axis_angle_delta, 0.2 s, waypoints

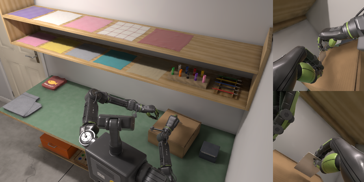R 659 -22 208, 84 3 -54, 54 3 84, 0, tips 15 42 123, 23 53 125, 7 53 124, -10 43 56, -22 42 51. L 592 100 208, 31 -43 -85, -52 67 -53, 0, tips 13 -41 123, 21 -50 125, 5 -50 125, -12 -51 122, -28 -53 109. Base. Camera -555 -539 1384, 66 47 -58, 58 -81 0

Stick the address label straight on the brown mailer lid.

right position: 0.1 0.0 -0.6; rotation: -0.11 0.11 0.99 0.5; thumb: 0.0 0.9 -0.3; index: -0.1 -0.5 -0.2; middle: -0.1 -0.6 -0.3; ring: 0.0 0.0 0.0; little: 0.1 -0.1 0.1
left position: 0.0 0.0 0.0; rotation: 0.97 0.20 -0.11 0.1; thumb: 0.1 -0.2 -0.1; index: 0.0 0.2 -0.1; middle: 0.0 0.1 -0.1; ring: 0.0 -0.1 0.0; little: 0.0 -0.1 0.0
base: 0.0 0.0 0.0
